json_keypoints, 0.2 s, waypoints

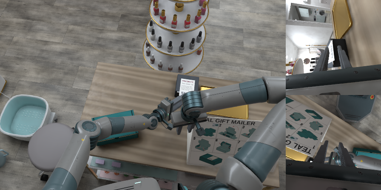R 390 -273 265, 0 0 -100, 0 100 0, 36. L 624 -366 77, 46 -85 -27, -32 12 -94, 30. Base. Camera 34 -37 1339, 46 -8 -88, -20 -98 -1
{"right": {"points": [389.9, -273.3, 385.0, 389.7, -301.4, 265.0, 389.7, -245.0, 265.0]}, "left": {"points": [569.0, -264.8, 109.3, 616.1, -363.4, 53.6, 632.1, -369.5, 100.6]}, "base": [0.0, 0.0, 0.000]}

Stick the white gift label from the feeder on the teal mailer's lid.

{"right": {"points": [389.8, -273.1, 385.1, 389.6, -301.1, 265.1, 389.6, -244.8, 265.2]}, "left": {"points": [577.5, -268.3, 113.4, 629.4, -368.3, 70.9, 635.8, -370.9, 89.6]}, "base": [0.0, 0.1, 0.000]}
